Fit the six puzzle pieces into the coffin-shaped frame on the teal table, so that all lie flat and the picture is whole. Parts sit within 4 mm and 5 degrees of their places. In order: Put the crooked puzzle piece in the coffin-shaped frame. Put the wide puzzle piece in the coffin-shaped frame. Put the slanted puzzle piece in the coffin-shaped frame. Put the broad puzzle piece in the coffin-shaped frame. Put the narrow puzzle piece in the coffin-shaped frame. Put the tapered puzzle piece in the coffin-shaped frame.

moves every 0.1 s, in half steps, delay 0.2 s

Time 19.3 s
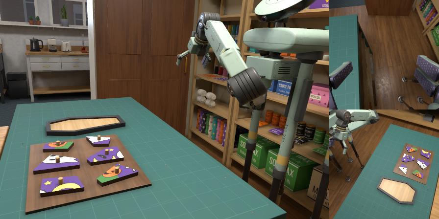C516 R533529551483578560596500528120e566532442

hold
B505500500
B517500500
B533500500
B546500500
B554499500
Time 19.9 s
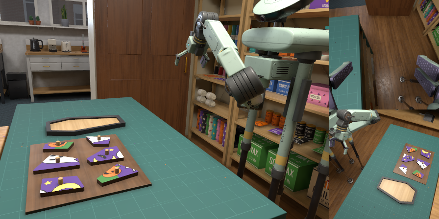C516 R527529549482578560596500528120e559532441

B556499500
B552500500
B543500499
B528500499
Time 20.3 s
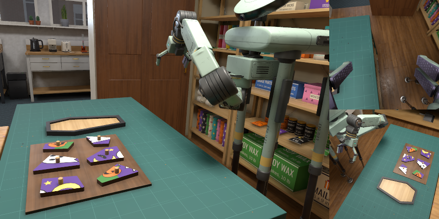C516 R504529545483578560596500528120e537532436

B511500500
hold
hold
hold
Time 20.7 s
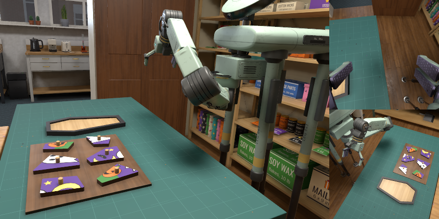C516 R497529543483578560596500528120e529532435

hold
hold
R498500491500496500460
R493502482500490500460
R490504467501480502460
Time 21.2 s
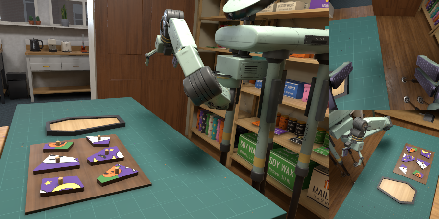C516 R497529543482578560596500528120e530532435

R483506453501472502460
R480506443503466500460
R478508437503462500460
R478510435501460502460
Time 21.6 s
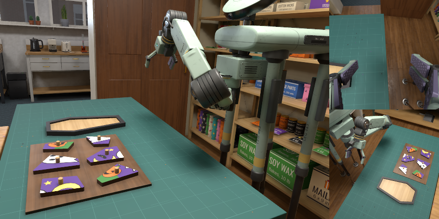C516 R494530535472578557590500544094e540534430

R476512433501460502460
R479512436501462502460
R478514435501460502468
R478516435500460503500
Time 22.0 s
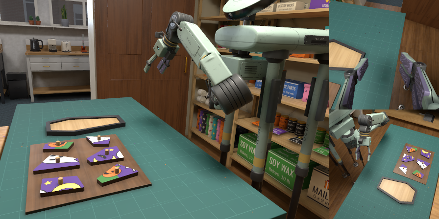C516 R489532521457576548574499567058e555536426

R476518436500460503500
R476518436501460502500
R476518436501460502500
R478520437498462501500
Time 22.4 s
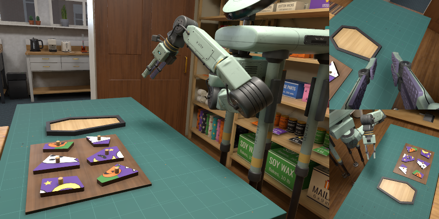C516 R484536507443575534551500586030e568537426

R478522435498460501500
R478520437500460503500
R478522437500462503500
R476524436500460503500
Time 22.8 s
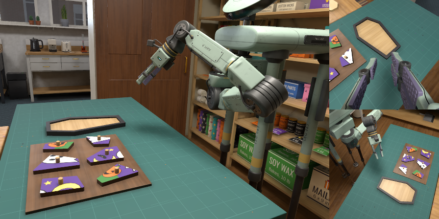C516 R479540494435574516524500597030e577535427

R476522436500460503500
R478522437498462504500
R476524436498460504500
R478524437500460503500
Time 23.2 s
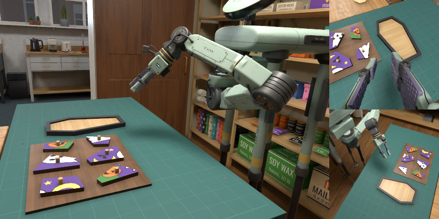C516 R474545480432573497495499600030e583530429

R478524437498462501500
R476524436497460503500
R476522439497460503500e469488498
R476524439497460503500e454506490
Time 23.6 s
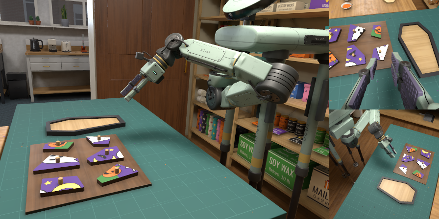C516 R469551466434572477467500594030e582524431

R475526437500462503500e449518486
R475524437498460501500e443518486
R475524437498460501500e444506493
R472524437497460503500
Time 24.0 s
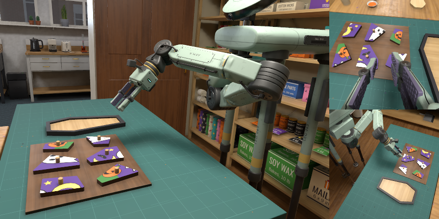C516 R463556453442571459441499581030e572527429

R475522437497460503500
R473522439496460501500
R473522439497460500500
R475520437497460500500
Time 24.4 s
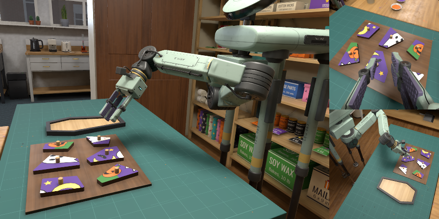C516 R458561439456569442420499560030e561525430

R475520437497462503500
R473520439497462503500
R472518437497462500500
R472518437497460500500
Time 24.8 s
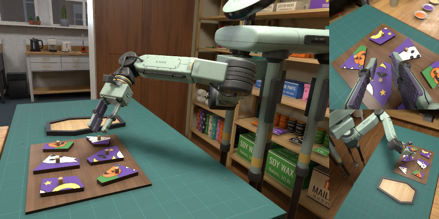C516 R452566425474568431406500535030e549524431

R472516437497460500500
R473516439497462500500
R473514439497462500500e430512523
R472512437497462500500e427512529
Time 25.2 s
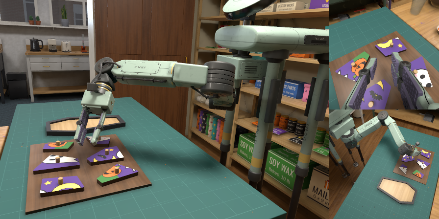C516 R446569411496567425400500505030e534527434

R472510437497462500500
R474510443497466500500
R475510450497470500500
R481506463497478500500
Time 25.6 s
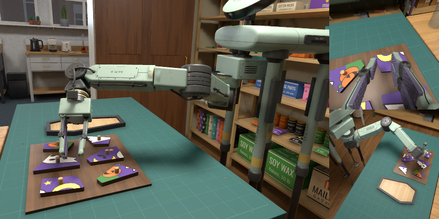C516 R441572397518565426403501477030e518532441

R487506479498486501500
R495502491
hold
R498500501
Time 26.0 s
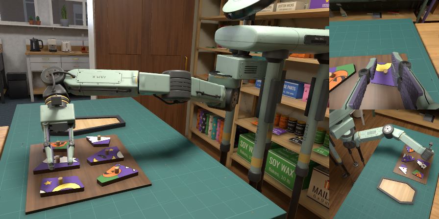C516 R438573390529565429408500462030e509536446

hold
hold
hold
R498514501
R497526503
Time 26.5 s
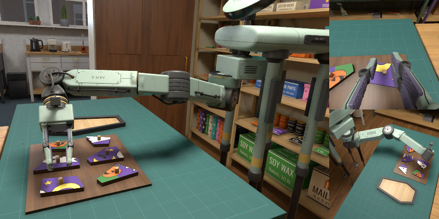C516 R437573390529564429407500462030e509535446

R497528503
R497524503
R498522501
R500520500
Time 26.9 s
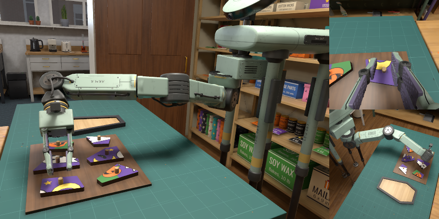C516 R437578390529564429407500462030e509538446

R500516500
R500512500
hold
hold
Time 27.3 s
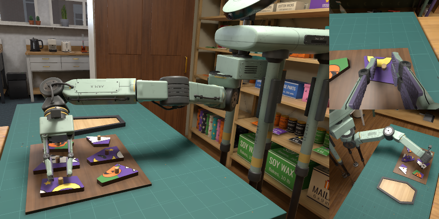C516 R437582391529564429407500462030e509540445

R500500500500500500470
hold
hold
hold
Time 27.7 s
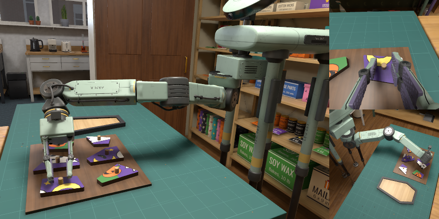C516 R437582391529564429407500462026e509540445

hold
hold
hold
hold
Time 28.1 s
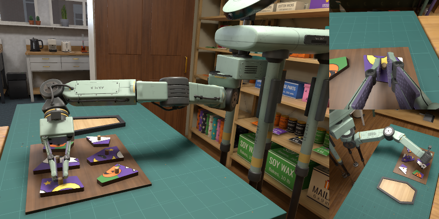C516 R437582391529564429407500462011e509540445

hold
hold
R500488500
R501476502
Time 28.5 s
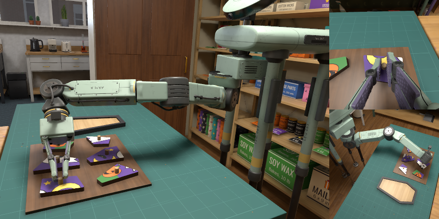C516 R437582391529564429407500463010e509540445

R500462506500504500500
R498452510499510498500
R493456519500518500500
R491466529500526500500
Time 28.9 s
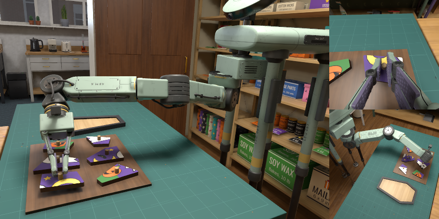C516 R437577391527564428406500465010e510536445

R490482535502534499500
R490494538502538499500
R487500537500538500500
R486500539500538500500
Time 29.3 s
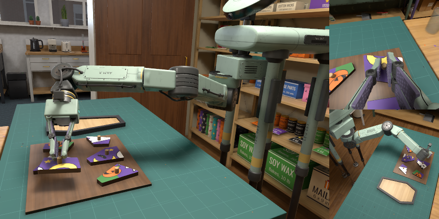C516 R435570398512564424401500485010e520530441

R487500537502538499500
R490500538502538499500
R489500539501538502500e543502479
R487500537501538502500e539524474
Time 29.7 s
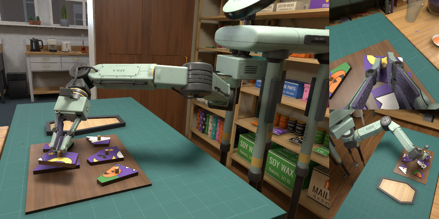C516 R432570406490564424401501514010e529527437

R487502537500538500500e540524476
R489502536500538500500
R487500537500538500500
R486500536500538500500
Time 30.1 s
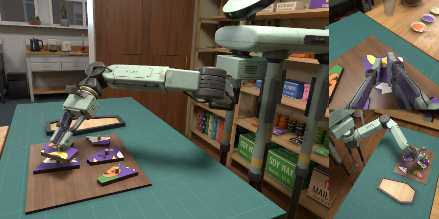C516 R430571415468564430409500542010e537530432

R487500537502540499500
R489500536502540499500
R487500537501540502500
R487500537501538502500
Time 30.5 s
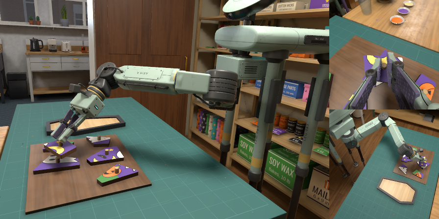C516 R427570423450564442425501566010e545532430

R486500536500538500500
R486500536500538500500
R486500539500540500500
R487500537500540500500
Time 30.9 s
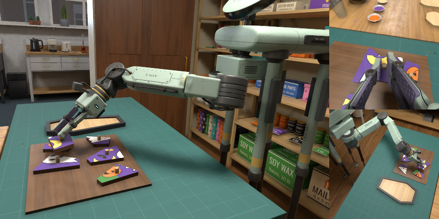C516 R424570431436564459446501584010e550535427

R486500536500540500500
R486500536501538502500
R486500536503538500500
R486500536500538500500
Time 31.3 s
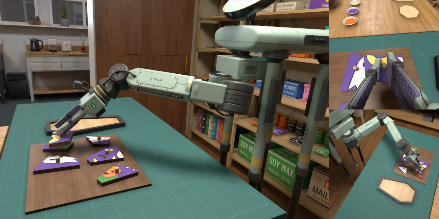C516 R421570439426564479473501596010e553539426

R486500536500540500500
R487500537500540500500
R486500536500538500500
R485502537500538500500
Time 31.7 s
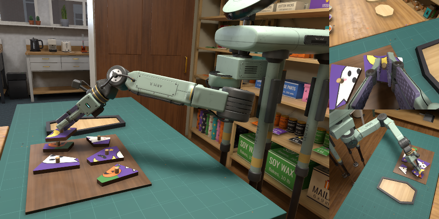C516 R418570447423564501502500600010e552544425

R485502537500540500500
R486500536500538500500
R485500537500540500500
R485498537500540500500
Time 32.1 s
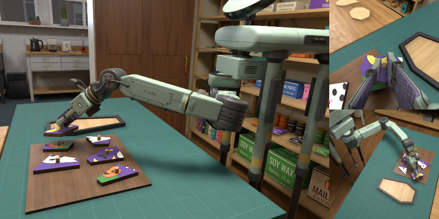C516 R415571455427564523530500595010e546552425

R485500537500538500500
R485500537500538500500
R485500537501538502500
R483500538501538502500
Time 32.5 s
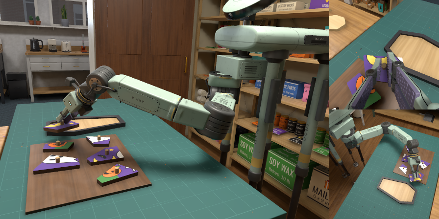C516 R412570463437565543556500583010e536557428

R482500537500538500500
R483500536499538498500
R485500537500538500500
R483500538500538500500
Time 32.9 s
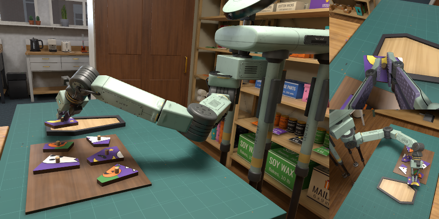C516 R409570471452564560577500563010e522559434

R483500538498538501500
R483500538498536501500
R486504533500532500500
R488510526500526500500e449480545
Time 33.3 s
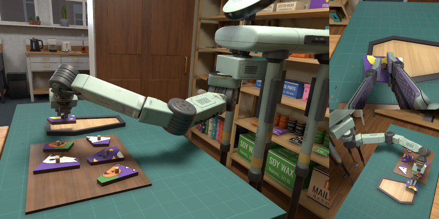C516 R405570479470564571592500538010e508557444

R492512518500518500500
R495512510
R498508504498504501500
hold
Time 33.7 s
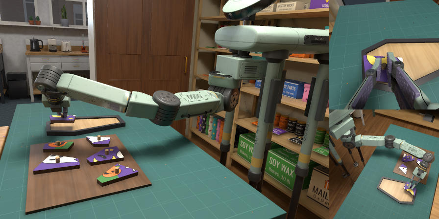C516 R403572484483564575598500522010e500555451

R500500500500500500500
hold
hold
R500504500
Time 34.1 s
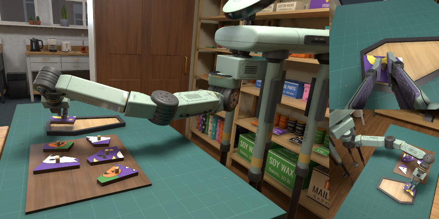C516 R403573484484564575598500521010e500555451

R499508498499500498500
R499512498
R500512500
R500512500
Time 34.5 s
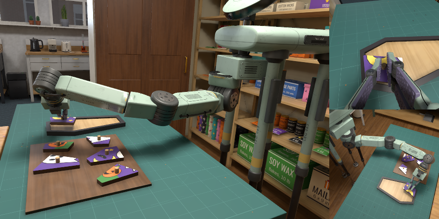C516 R403575484484565575598500521010e500555451

R500512500
R500512500
R500512500
R502510499
